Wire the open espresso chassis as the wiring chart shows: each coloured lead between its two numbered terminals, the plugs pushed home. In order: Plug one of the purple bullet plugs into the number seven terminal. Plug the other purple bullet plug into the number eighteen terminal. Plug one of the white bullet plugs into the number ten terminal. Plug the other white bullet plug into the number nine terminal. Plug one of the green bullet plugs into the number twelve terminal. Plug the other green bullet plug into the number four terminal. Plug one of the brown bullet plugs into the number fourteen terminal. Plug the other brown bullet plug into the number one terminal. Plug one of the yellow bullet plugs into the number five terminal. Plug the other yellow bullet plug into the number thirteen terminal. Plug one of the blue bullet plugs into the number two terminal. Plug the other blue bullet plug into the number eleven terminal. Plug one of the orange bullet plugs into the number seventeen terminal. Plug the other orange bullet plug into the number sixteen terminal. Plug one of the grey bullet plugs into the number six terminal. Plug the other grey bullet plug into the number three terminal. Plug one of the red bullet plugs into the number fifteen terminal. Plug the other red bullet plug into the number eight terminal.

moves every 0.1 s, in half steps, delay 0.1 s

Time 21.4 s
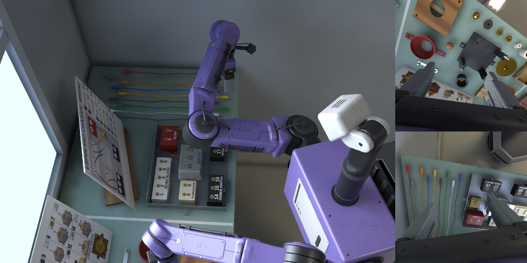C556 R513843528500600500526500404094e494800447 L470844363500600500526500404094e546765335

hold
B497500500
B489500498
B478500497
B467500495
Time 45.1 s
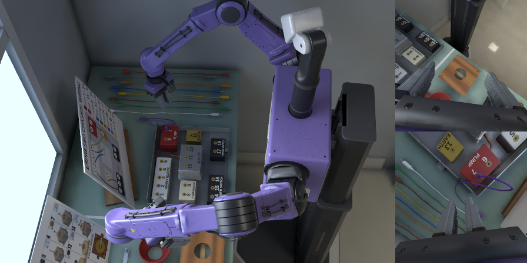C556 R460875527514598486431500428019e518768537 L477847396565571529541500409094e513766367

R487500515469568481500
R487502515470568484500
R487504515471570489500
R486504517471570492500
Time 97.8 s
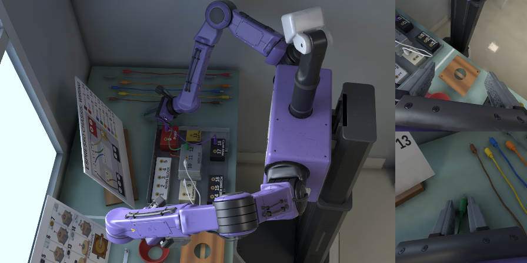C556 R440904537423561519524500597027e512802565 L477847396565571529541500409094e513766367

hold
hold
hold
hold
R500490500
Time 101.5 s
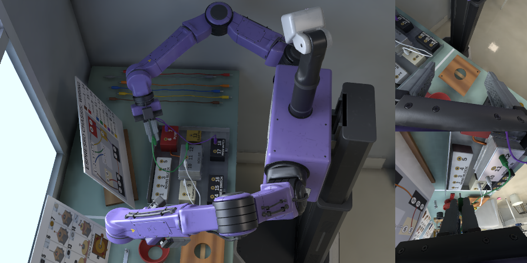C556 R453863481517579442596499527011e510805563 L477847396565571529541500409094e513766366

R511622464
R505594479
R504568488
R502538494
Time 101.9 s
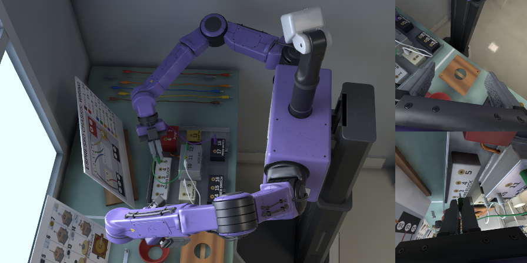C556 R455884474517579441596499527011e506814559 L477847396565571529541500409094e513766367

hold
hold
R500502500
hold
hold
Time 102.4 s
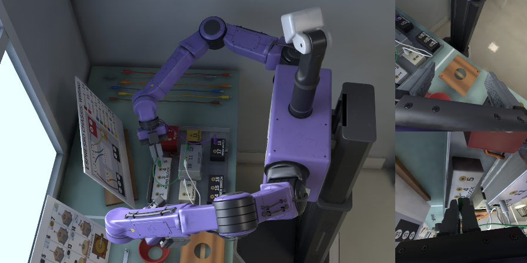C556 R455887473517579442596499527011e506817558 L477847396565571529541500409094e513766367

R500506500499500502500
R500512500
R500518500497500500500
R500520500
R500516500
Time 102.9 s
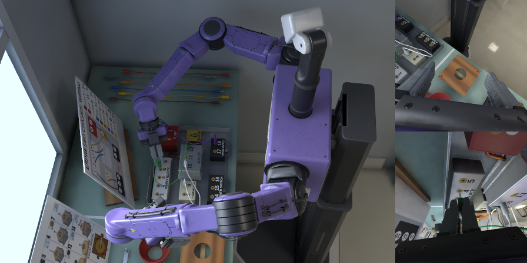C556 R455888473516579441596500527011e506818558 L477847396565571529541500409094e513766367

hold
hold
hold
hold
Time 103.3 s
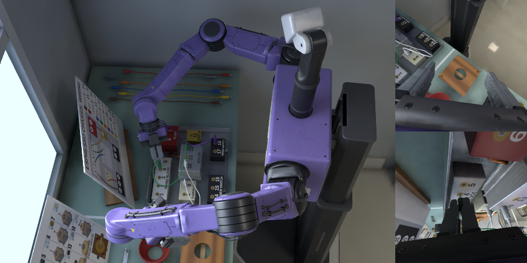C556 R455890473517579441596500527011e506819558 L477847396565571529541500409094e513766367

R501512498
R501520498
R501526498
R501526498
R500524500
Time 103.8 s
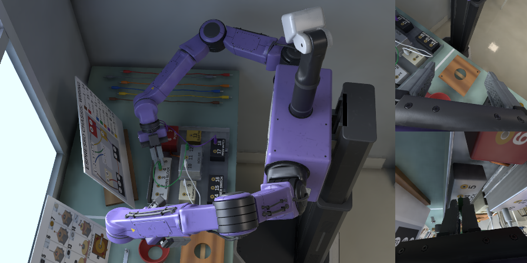C556 R455892473516578440596500527011e506820558 L477846396565571529541500409094e513766367

hold
hold
hold
R501510498512500504500
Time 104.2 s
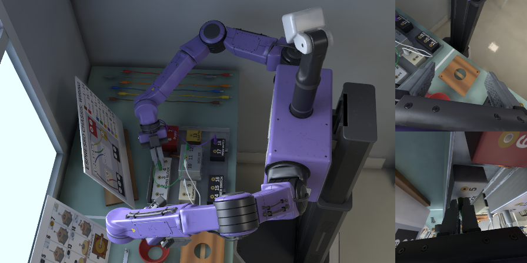C556 R455893473517578440596500527011e506821558 L477847396565571529541500409094e513766367

R500502497520502507500
R500504497521500505500
R501506498
R501508498
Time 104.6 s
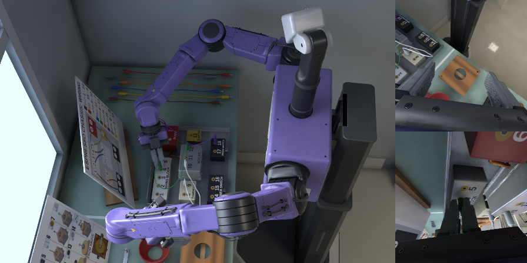C556 R455893473515583446596500527011e505818556 L477847396565571529541500409094e513766367

hold
hold
R500508500
hold
hold
R500510500
R500512500
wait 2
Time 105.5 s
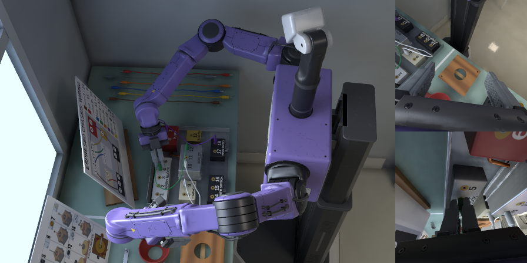C556 R455893473515583447596500527011e504817555 L477846396565571529541500409094e513766367

R500508500500500500500
R500502500500500500510
R500500500500500500509
hold
hold
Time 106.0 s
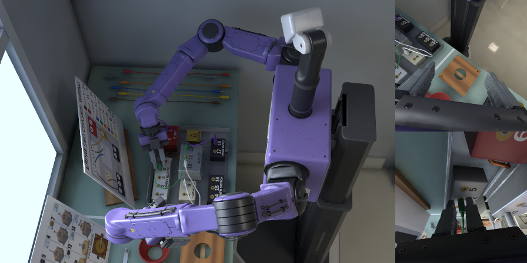C556 R455893473515583447596500527020e505817556 L477847396565570529541500409094e513766366

R502496501
R499488504
R498474510
R493444520
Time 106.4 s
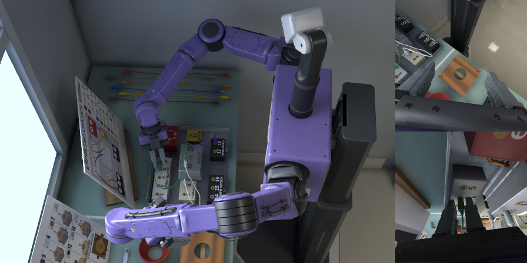C556 R455892473515583447596500527020e505817556 L477847396565571529541500409094e513766367

R490416535504500501500
R487394557518500505500
R481384575537500509500e520390502
R479396588554500514500e520378485
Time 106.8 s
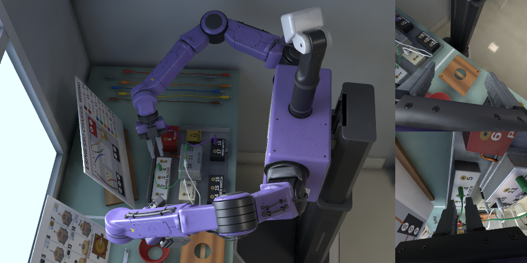C556 R454882477514585449596500527020e507810559 L477847396565570529541500409094e513766367

R476418593565500516500
R476444593571498518500
R473464594572496519500
R473480591570486522500
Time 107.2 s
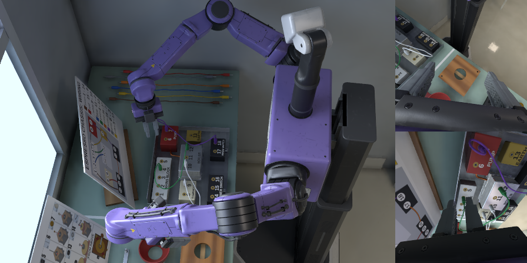C556 R451868491506597476596500527020e510793556 L477847396565570529541500409094e513766367

R471492587569476524500
R471504583563466525500
R471512580560460525500
R470518577556456528500
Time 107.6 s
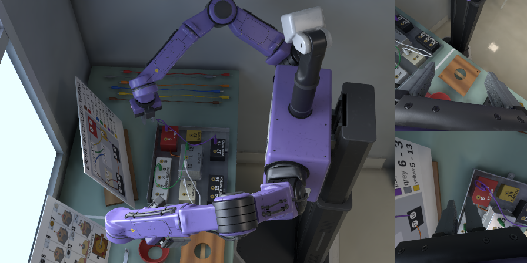C556 R446866504495599511593501537020e511783548 L477847396565570529541500409094e513766367

R469524576553452530500
R469530576549448532500
R469534576545446534500
R468540577539442535500
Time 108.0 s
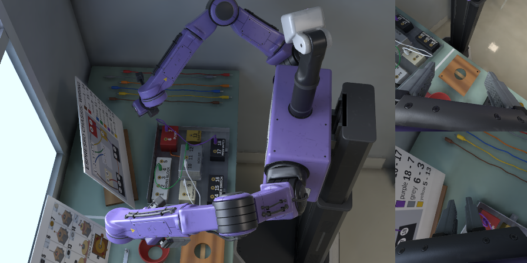C556 R441870518471589536579501561020e512779545 L477847396565570529541500409094e513766367

R466544579533440536500
R464550582526436533500
R462556586521434529500
R456564594512430521500e517540580
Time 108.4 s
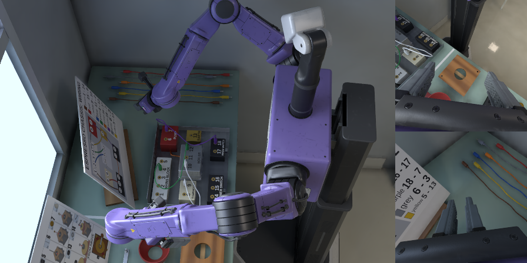C556 R435876530444574537556501583020e513778548 L477847396565570529541500409094e513766367

R449570604506428512500
R442574613502432504500
R441572615502440501500
R449560604500458500500
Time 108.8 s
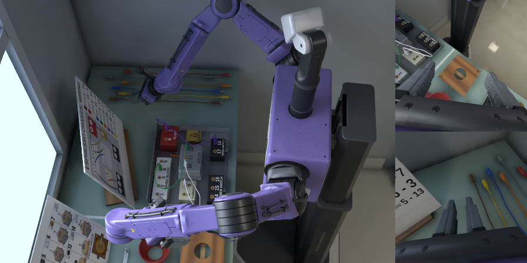C556 R427885543429568519527501596020e516786561 L477847396565571529541500409094e513766366

R461544583
R478526553
hold
hold
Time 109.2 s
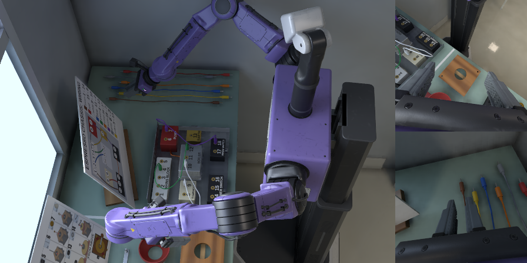C556 R420893558427568506509501600020e518796569 L477847396565571529541500409094e513766366

hold
R499502502
hold
hold
R480506501502498504500
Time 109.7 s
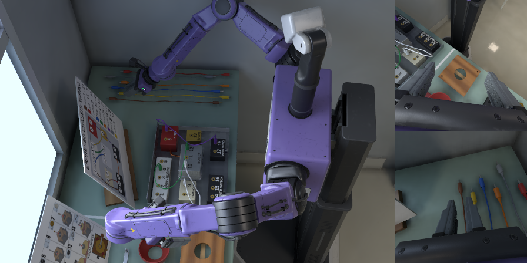C556 R420893558427568506509501600020e518797570 L477847396565571529541500409094e513766367

R459514503501498508500
R432526503502498518500
R416534505503498527500
R424540507502498528500
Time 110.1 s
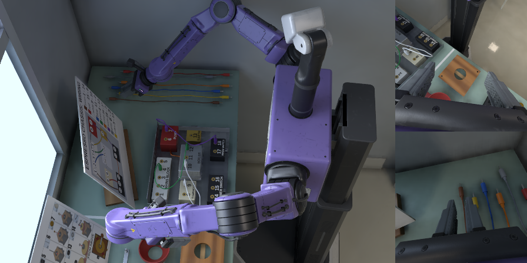C556 R415895558425565506508500600020e516802569 L477847396565571529541500409094e513766367

R444542510502500526500
R469538510502500518500
R485532504
R493520503
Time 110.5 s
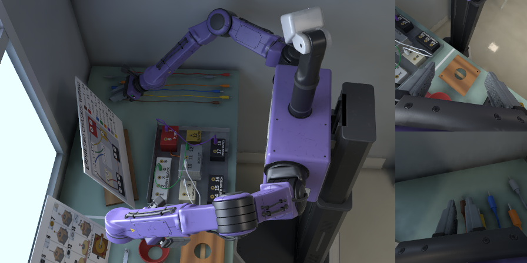C556 R405901559417556506507500600020e514818570 L477847396565571529541500409094e513766367

hold
R500504500
hold
hold
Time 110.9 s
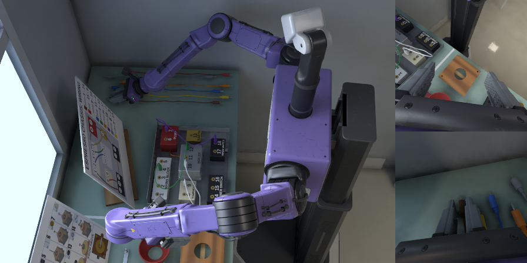C556 R404904559415553506507500600020e514822570 L477847396565571529541500409094e513766367

R500502500500500500480
hold
hold
hold
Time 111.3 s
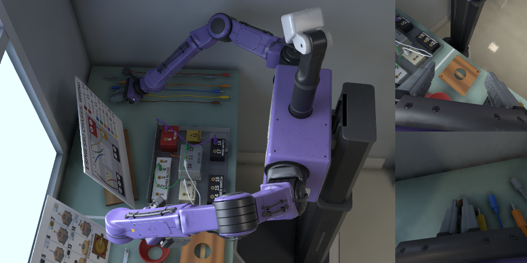C556 R404904559415553506507500600010e514823570 L477847396565571529541500409094e513766367

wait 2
R500488497
R501470491
R513442475e504440505 Le501500498
R528418454e507412505
R548404429498506489500e500376486
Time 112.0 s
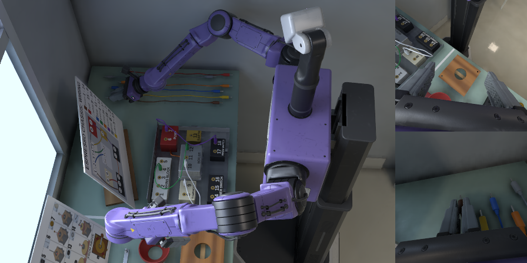C556 R404901558415553506507500600010e515819571 L477847396565570529541500409094e513766367

R566400410496516478500
R578406396497524466500
R589414391496530461500
R597422387494534457500
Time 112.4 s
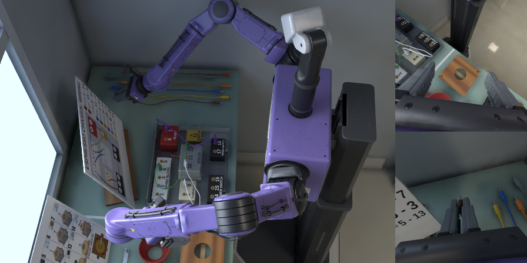C556 R413884543421561510514501599010e515799567 L477847396565570529541500409094e513766366

R602428383491536454500
R605434376487536452500
R608438368484538450500
R612442361480538449500
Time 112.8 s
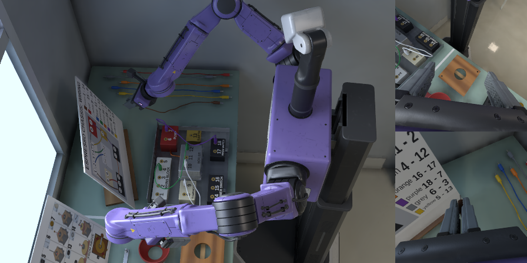C556 R426874528437575519531501595010e516779553 L477847396565570529541500409094e513766366

R616444356478540448500
R618448353472542449500
R619452352468542448500
R623460349464544450500
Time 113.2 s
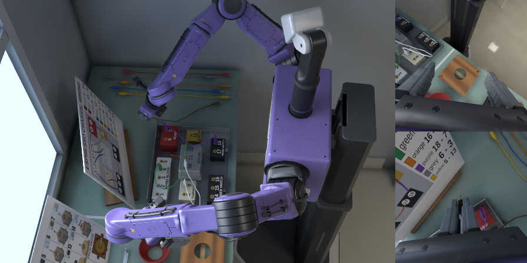C556 R445864504466592520553501585010e517772544 L477847396565570529541500409094e513766366

R626466349460544450500
R629476348457546450500
R630484350453546452500e483522500
R632496351449544454500e480532511
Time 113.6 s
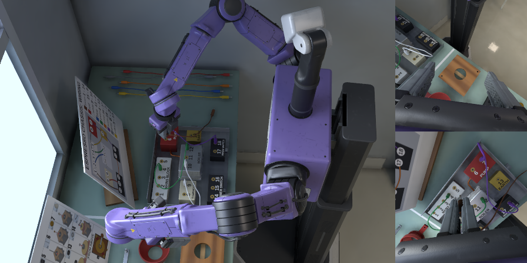C556 R465859482494600505572501570010e516772541 L477847396565570529541500409094e513766366

R634512355447544458500e477542523
R631532362443542462500e471558531
R625554371442538464500e464572531
R612584390446526469500
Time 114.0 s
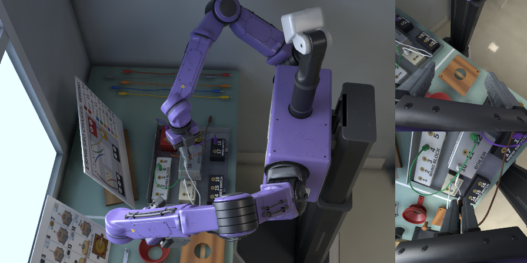C556 R482861462512598481584500554010e512777543 L477847396565570529541500409094e513766366

R595606410452516474500
R568616438468508483500
R545612463480504491500
R524592483
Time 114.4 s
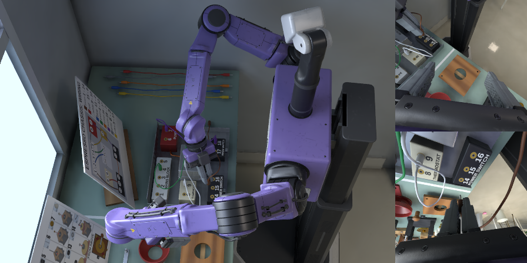C556 R497875448522587456590500544010e506791545 L477847396565571529541500409094e513766366

R512568494
R506540499
R503518500500500500500
hold
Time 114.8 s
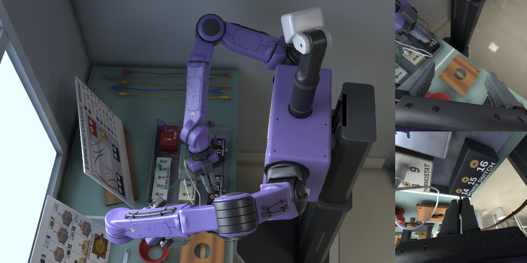C556 R501887446523585452590500543010e502799543 L477847396565571529541500409094e513766366

R500502500
hold
hold
R498506499
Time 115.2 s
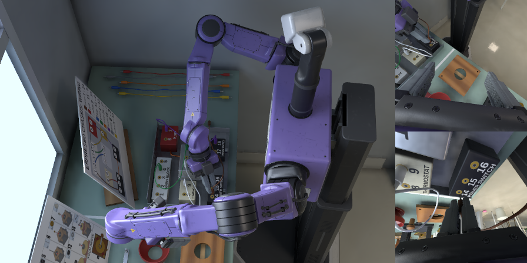C556 R501888445523585453590500543010e502799543 L477847396565571529541500409094e513766366

R497512498498500499500
R497518498
R498520499
hold
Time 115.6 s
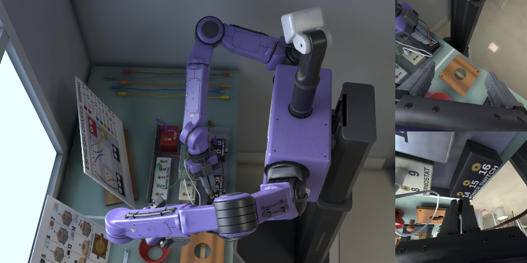C556 R500890445523585452590500543010e502800542 L477847396565571529541500409094e513766366

hold
hold
hold
R499512502
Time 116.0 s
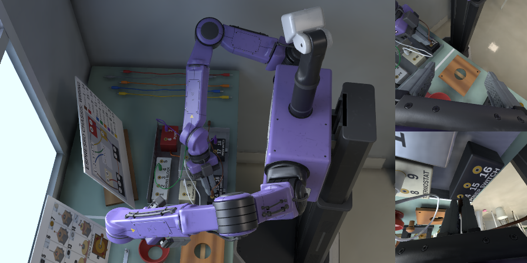C556 R500891445524584452590500543010e501801542 L477847396565571529541500409094e513766366

R499520502
R500526500
R500526500
hold
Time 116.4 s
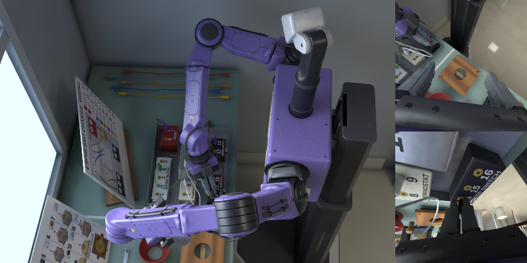C556 R500892445524584451590500543010e501803542 L477847396565571529541500409094e513766366

R498520499502500501500
hold
hold
hold
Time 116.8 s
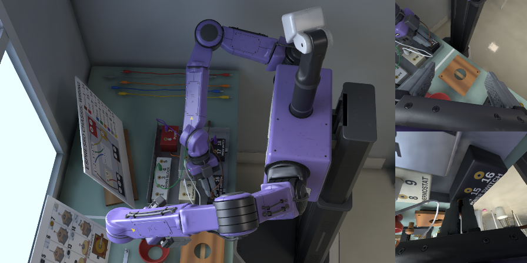C556 R500894445524584451590500544010e501804542 L477846396565571529541500409094e513766366

R500508500
R500502500500500500510
R500500500500500500509
R498494499
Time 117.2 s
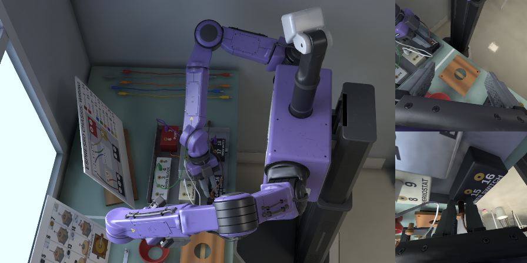C556 R500894445524584451590500544020e501804542 L477847396565571529541500409094e513766366

R498484506
R496472512
R491446523
R486420537502500501500
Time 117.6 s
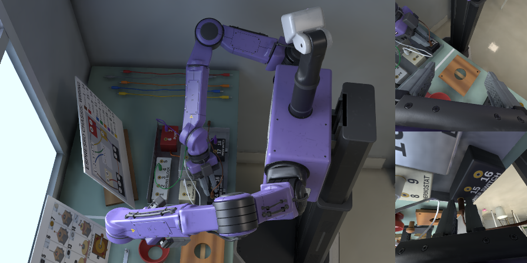C556 R500892446524584451590500544019e501803543 L477847396565571529541500409094e513766366

R481396558508500503500
R482382578515500506500
R483378598526500511500
R485384612537502516500e583382539
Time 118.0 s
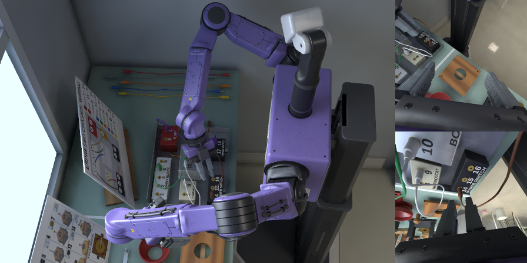C556 R497879453522585453590500543019e507795551 L477847396565570529541500409094e513766366

R490400622549510520500
R495420626557520523500
R500442625561528521500
R504460620563534522500
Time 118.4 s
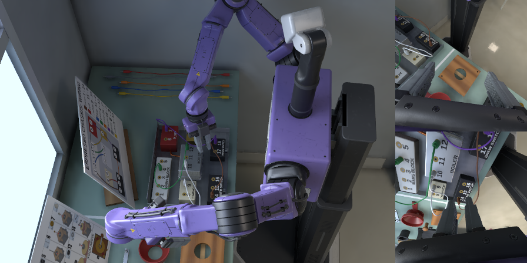C556 R495861473510597476593500538019e520776557 L477847396565570529541500409094e513766366

R505476614563536518500
R509490609563540515540
R510502605564540510540
R515512601565542509537
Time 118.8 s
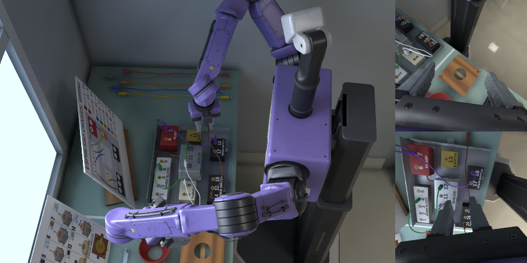C556 R496857491499600507598500520046e531763553 L477847396565570529541500409094e513766366

R517526598565540504500
R520536593562538502500
R519542577552530500500
R517542559539520500500
